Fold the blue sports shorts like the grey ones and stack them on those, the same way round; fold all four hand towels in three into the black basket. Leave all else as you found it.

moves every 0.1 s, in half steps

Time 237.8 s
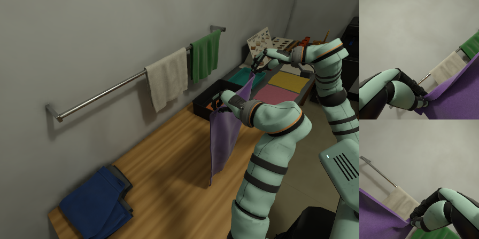C543 R562582398443578525439439551000t510532605i518538604m507544606e645618397 L523587355469578554557561445000t512469606i518457606m502457606e529623274

hold
hold
hold
hold
hold
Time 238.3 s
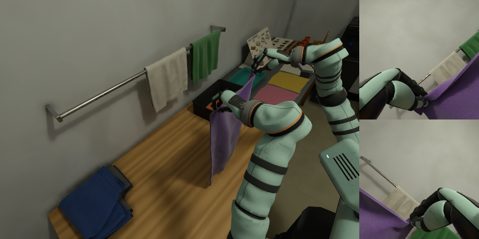C543 R562582398443578525439439551000t510532605i518538604m507544606e645618397 L523587355469578554557561445000t512469606i518457606m502457606e529623274

hold
hold
hold
hold
hold
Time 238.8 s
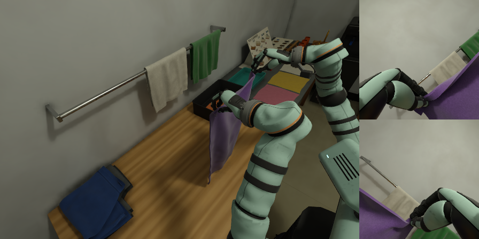C543 R562582398443578525439439551000t510532605i518538604m507544606e645618397 L523587355469578554557561445000t512469606i518457606m502457606e529623274

hold
hold
hold
hold
hold
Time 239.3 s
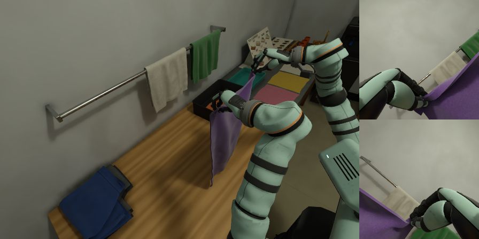C543 R562582398443578525439439551000t510532605i518538604m507544606e645618397 L523587355469578554557561445000t512469606i518457606m502457606e529623274

hold
hold
hold
hold
hold
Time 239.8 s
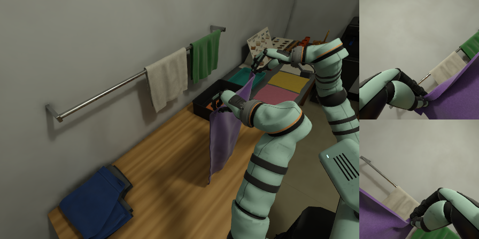C543 R562582398443578525439439551000t510532605i518538604m507544606e645618397 L523587355469578554557561445000t512469606i518457606m502457606e529623274

hold
hold
hold
hold
hold
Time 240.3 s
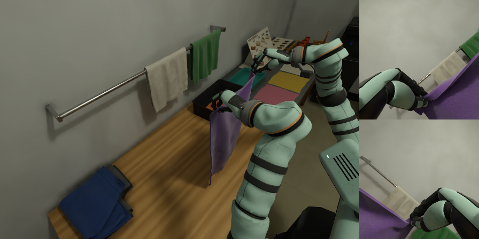C543 R562582398443578525439439551000t510532605i518538604m507544606e645618397 L523587355469578554557561445000t512469606i518457606m502457606e529623274

hold
hold
hold
hold
hold
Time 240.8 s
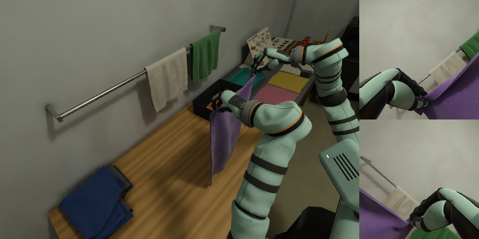C543 R562582398443578525439439551000t510532605i518538604m507544606e645618397 L523587355469578554557561445000t512469606i518457606m502457606e529623274

hold
hold
hold
hold
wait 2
R510496492 L508496492
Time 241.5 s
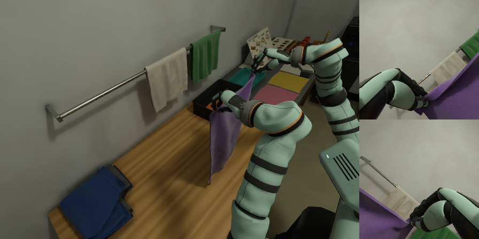C543 R562582398443578525439439551000t510532605i518538604m507544606e645618397 L523587355469578554557561445000t512469606i518457606m502457606e529623274

R518496486 L516496486
R526496480 L526496480
R534498474 L533498475
R539498471 L539498471
R539498469 L539498469
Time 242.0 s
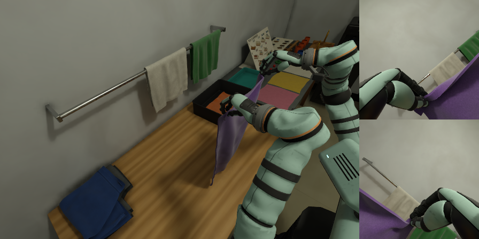C543 R569582393442578526440439551000t510532605i518538604m507544606e650617398 L530587349469578554557561445000t512469606i518457606m502457606e529621270

R540498467 L539498469
R540498467 L539498469
R538498466 L539498469
R538498464 L538498466500502500500
R541500463500502500500 L541500461
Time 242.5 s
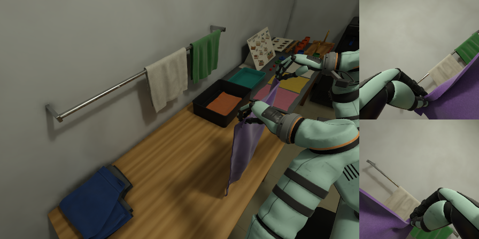C543 R578583385442578526440439551000t510532605i518538604m507544606e657615398 L539588342469578554557561445000t512469606i518457606m502457606e531618264

R543502460501502502500 L543502460502500500500
R545504460 L543506460
R542508465502500500500e518500501 L541510463501500502500
R527514476e506508508 L527514476
R511522490e499512512 L511520490
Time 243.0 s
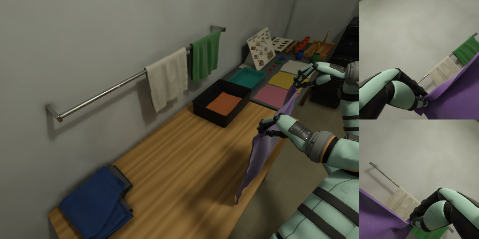C543 R590585375441576528442436550000t510532605i518538604m507544606e663614398 L550591331467576556555564446000t512469606i518457606m502457606e532616256

R495532503e497520518 L495530505
R484538513497500497500 L484538514499500498500
R479534519 L479534519497500497500
R476526523497498497500 L476526523495500497500
R473522526497498495500 L473522526495500497500
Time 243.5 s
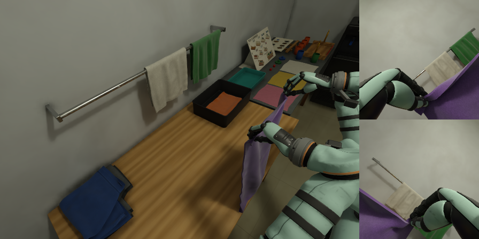C543 R585595379443578525440439552000t510532605i518538604m507544606e662619402 L545600336469578554557561445000t512469606i518457606m502457606e528621256

R470520527497500495500 L472522528497502497500
R470522527497500495500 L470522527497502497500
R471524526499498496500 L471524526497500497500
R473524524499498498500 L473524524497500497500
R475526525497500497500 L473524524497500497500
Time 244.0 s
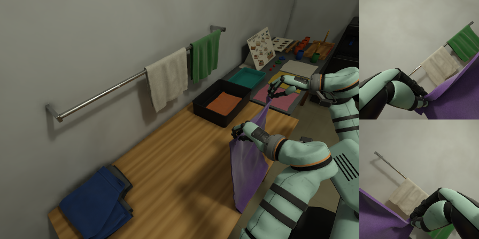C543 R576603387446581523437443552000t510532605i518538604m507544606e658624406 L537608344472581551558557442000t512469606i518457606m502457606e524627259

R475528525497500495500 L475526525496500499500
R474528522499500496500 L476528523496500499500
R474528522499500496500 L476528523497500497500
R476528523499500496500 L476528523497500497500
R476528523499498496500 L476528523494500499500
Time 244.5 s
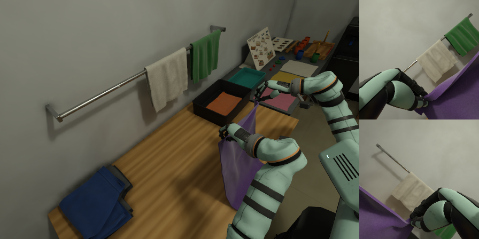C543 R569611394450584522434447553000t510532605i518538604m507544606e655630408 L529616351474584548559553440000t512469606i518457606m502457606e521632262

R476530523497498495500 L476530523494502499500e487530517
R476530521497500495500 L476530523496502499500e487532517
R476530521499500496500 L476530523497500497500e489530520
R476530521499500496500 L476532521497500497500e491526518
R478532521499500496500 L479532519496500499500e493522513
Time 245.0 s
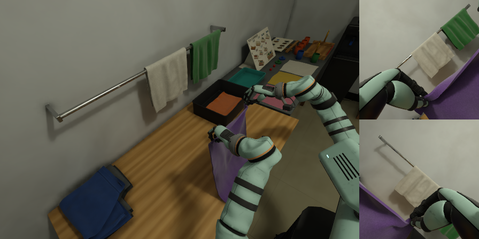C543 R561621400454587519431451554000t510532605i518538604m507544606e652635410 L522626357476587544560549437000t512469606i518457606m502457606e519639266

R478534521497498495500 L479534519496500499500
R479532519 L478534521497500497500
R481534518499500496500 L480532520497500497500
R483530516499500496500 L483528516496502499500
R487520511499500498500 L487520511496500499500
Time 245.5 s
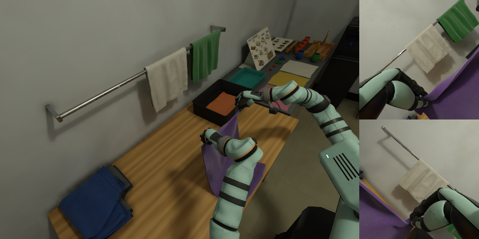C543 R555631406458589517429455554000t510532605i518538604m507544606e649640412 L516636363478589541560545434000t512469606i518457606m502457606e517645269

R492514506 L492514506
R498506501 L498506501500500500500
hold
R502496499
hold
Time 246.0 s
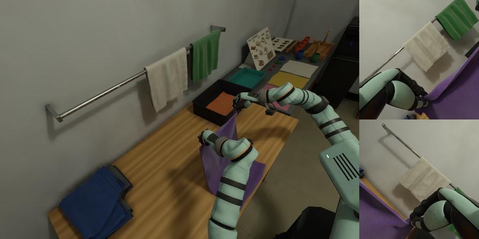C543 R554633407458589517429456555000t510532605i518538604m507544606e649642413 L514638364479589540561544434000t512469606i518457606m502457606e517646269

hold
R502496499500500498500
L502496499
hold
hold
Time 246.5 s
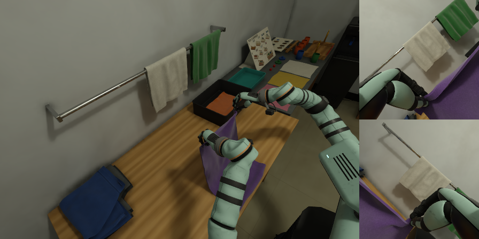C543 R554633407459589517428456554000t510532605i518538604m507544606e648641412 L514638364479589540561544434000t512469606i518457606m502457606e517646270

hold
hold
hold
hold
hold
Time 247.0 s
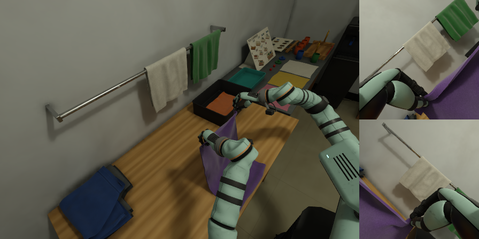C543 R554633407459589517428456554000t510532605i518538604m507544606e648641412 L514638364479589540561544434000t512469606i518457606m502457606e517646270

hold
hold
R498498501 L497496503
R490498508 L492496508498500500500
R484496514498500500500 L484498514
R479496519 L479498519
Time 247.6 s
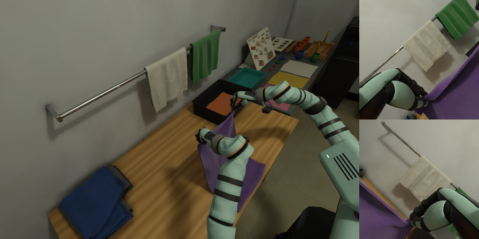C543 R551633410459590516428457555000t510532605i518538604m507544606e646642412 L511638367479590539561543434000t512469606i518457606m502457606e517646272

R476496523 L476496523
R476496523 L474496522500500500500
R476498523500500500500 L476496523
R473498524500500498500 L475496525500500500500
R473496524 L475496525
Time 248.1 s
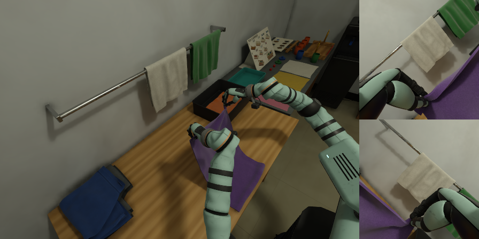C543 R543633417460590516427458555000t510532605i518538604m507544606e640643410 L504638374480590538561542433000t512469606i518457606m502457606e518647278

R473496524500500500500 L473496524500500500500
R473496524 L473496524500500498500
R476496523500500500500 L476496523
R478496521 L476496521500500500500
R479496519500500500500 L479496519
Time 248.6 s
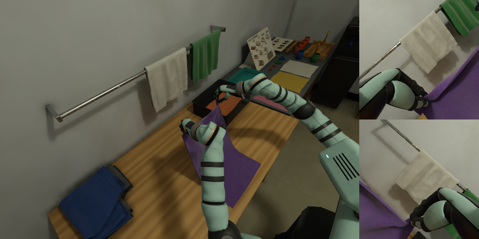C543 R535633424461591515427460555000t510532605i518538604m507544606e633643407 L496638381482591538562540432000t512469606i518457606m502457606e521647285

R483496516 L484496514
R489496510 L489496510
L497496503500500500500
hold
R502496499
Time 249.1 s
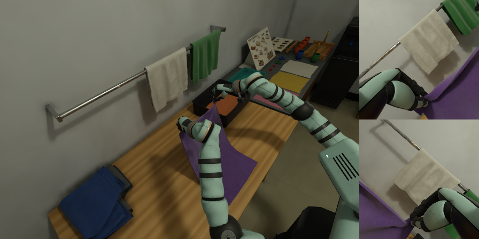C543 R533633426461591515427460555000t510532605i518538604m507544606e630643406 L494638383482591538562540432000t512469606i518457606m502457606e522647288

hold
hold
hold
hold
L502496499
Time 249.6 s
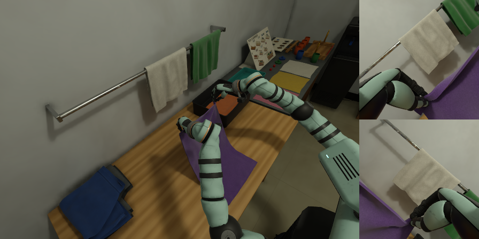C543 R533633426461591515427459555000t510532605i518538604m507544606e630643405 L493638383482591538562541432000t512469606i518457606m502457606e522647288

R503498497
hold
hold
R503496497
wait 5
R500504502 L500506502498500500500
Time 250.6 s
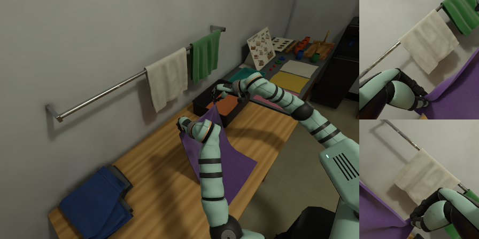C543 R533633426461591515427459555000t510532605i518538604m507544606e630643406 L493638384482591537562540432000t512469606i518457606m502457606e522647288

R495516505499500498500 L495516505
R489528510497500495500 L489528510496500499500
R484536513500498494500 L486536513494500499500
R484542514500498494500 L484542514494500499500
R486546515498500493500 L484544514495500497500
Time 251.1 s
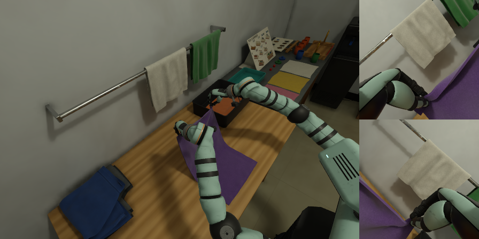C543 R529644430466593513425464555000t510532605i518539604m507544606e627647405 L489649387483593533562536430000t512469606i518457606m502457606e523651291

R484546513498500493500 L486546515493502496500
R484546513498500493500 L486548513492502498500
R486548513498500493500 L486548513494500499500
R487550511498500493500 L486548513495500497500
R487550511498500493500 L487548511493500496500
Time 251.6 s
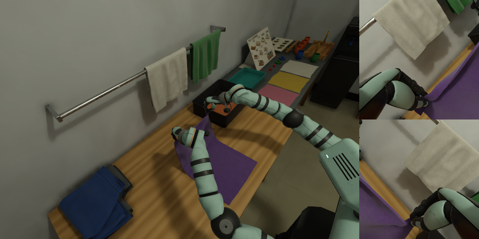C543 R524658434472595510422471556000t510532605i518539604m507544606e622652403 L485663392487595527562529427000t512469606i518457606m502457606e524656296

R487550511498498493500 L487550511492500498500
R489550512498498493500 L489550512492500498500
R489550510498500491500 L489550510493500496500
R492550506498500491500 L494546507493500496500
R500548502498500493500 L500544502492500498500
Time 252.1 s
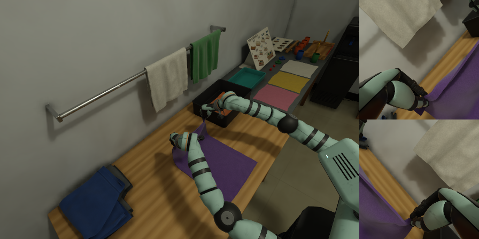C543 R520674437480598508420479556000t510532605i518539604m507544606e616657400 L481678395490598519563521425000t512469606i518457606m502457606e528660302

R510546492500500494500 L508542494492500498500
R519546482500500492500 L516538487492500500500
R527542474501500490500e520522520 L521534481492500500500e487518484
R533540469501500490500 L525534475492500500500
R533538469498500491500 L527530474492500498500
